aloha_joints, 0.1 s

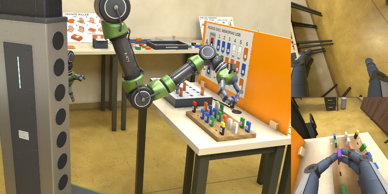R joints 49 13 112 138 84 -26, 243 -686 863, -69 -37 -62, -54 83 10, 5, tips 0 -12 145, 12 10 147, -12 10 147. L joints 0 -9 119 0 -104 0, 509 220 700, 72 0 -69, -69 0 -72, 126, tips 0 75 145, 12 -74 147, -12 -74 147. Torso joints 458. Base. Camera -1029 -807 1263, 89 34 -31, 38 -93 5
[0.001, -0.149, 2.071, 0.002, -1.813, -0.001, 1.00, 0.000, 0.075, 0.145, 0.012, -0.074, 0.147, -0.012, -0.074, 0.147, 0.862, 0.232, 1.954, 2.404, 1.466, -0.462, 0.04, 0.000, -0.012, 0.145, 0.012, 0.010, 0.147, -0.012, 0.010, 0.147, 0.458, 0.000, 0.000, 0.000]

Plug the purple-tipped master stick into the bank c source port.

[0.001, -0.149, 2.071, 0.002, -1.813, -0.001, 1.00, 0.000, 0.075, 0.145, 0.012, -0.074, 0.147, -0.012, -0.074, 0.147, 0.770, 0.254, 2.010, 2.346, 1.575, -0.466, 0.00, 0.000, -0.005, 0.142, 0.012, 0.004, 0.144, -0.012, 0.003, 0.144, 0.458, 0.000, 0.000, 0.000]
